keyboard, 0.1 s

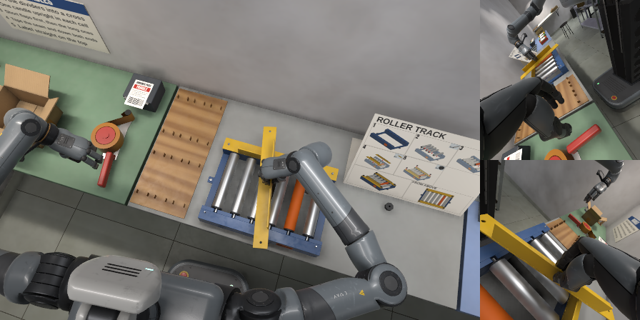R 94 1068 345, 0 100 0, -100 0 9, 0, tips 16 38 123, 24 52 125, 6 52 124, -13 42 57. L -487 1012 390, 0 100 1, -98 0 21, 43, tips 17 -17 124, 26 -76 125, 6 -76 125, -13 -40 66. Base. Camera 1221, -1 93 36, 100 1 0

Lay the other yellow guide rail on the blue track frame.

R> a2 s8 q5 L> x1
